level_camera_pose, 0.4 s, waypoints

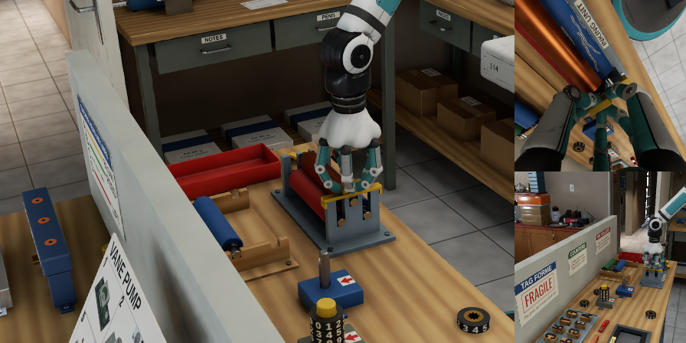R 111 724 1367, 0 100 0, 35 0 -94, 9, tips 0 -12 141, 23 -6 146, 6 11 142, -6 11 143, -25 -7 146. Base. Camera 844, -4 45 89, 100 8 0
R528681592500600500535500406009t500500500i500500500m500500500r500500500l500500500 B500500500

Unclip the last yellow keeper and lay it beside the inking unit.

R528680592500600500535500406032t500529473i448516441m478466454r523465451l552515443
